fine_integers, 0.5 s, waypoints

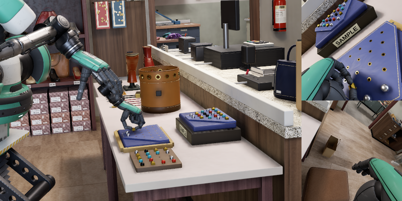R 409 -126 330, 0 0 -100, 100 0 0, 96, tips 15 -12 123, 21 106 124, 4 106 125, -13 107 122, -28 104 102. L 356 576 38, -1 -1 -100, -95 -32 1, 4, tips 18 -33 107, 18 -58 109, 7 -46 62, -10 -43 56, -22 -42 51. Camera 790 -1491 590, -16 97 -20, 99 16 -6
40876,-12571,32955,-22206,-22216,10,9600,1494,-1203,12306,2112,10564,12424,394,10632,12533,-1255,10667,12163,-2816,10435,10224,35619,57602,3800,25428,-18173,9,351,1786,-3316,10654,1823,-5780,10865,673,-4553,6242,-1002,-4307,5559,-2197,-4203,5069

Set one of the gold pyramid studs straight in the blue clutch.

40873,-12579,32954,-22200,-22222,8,9600,1492,-1200,12307,2112,10562,12425,393,10631,12533,-1256,10666,12164,-2816,10434,10224,35628,57629,3031,25438,-18173,6,0,1760,-3881,10400,1949,-5088,10502,675,-4556,6233,-1015,-4335,5548,-2160,-4202,5062
